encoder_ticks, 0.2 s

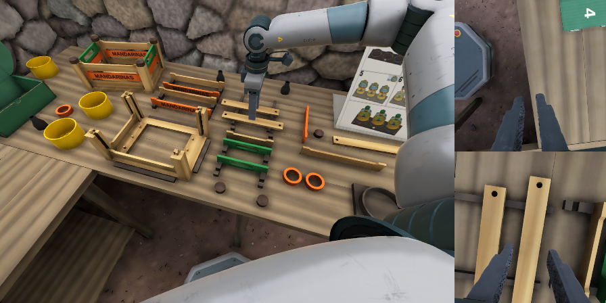R joints 99 45 -108 102 -87 80 0, 600 -284 66, -3 -5 -100, -82 57 0, 50. L joints 115 84 -94 132 -74 103 15, 381 435 219, 0 0 -100, 57 82 0, 18. Torso joints 685. Base. Head -18 54. Camera 124 -22 560, 55 -19 -81, -32 -95 0
3173,2565,814,3210,1063,2961,2045,50,3358,3001,974,3545,1204,3225,2220,18,685,0,0,2048,1838,2666

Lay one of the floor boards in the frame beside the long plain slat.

3166,2565,812,3210,1056,2955,2048,50,3358,3001,974,3546,1204,3225,2220,18,685,0,0,2048,1838,2666
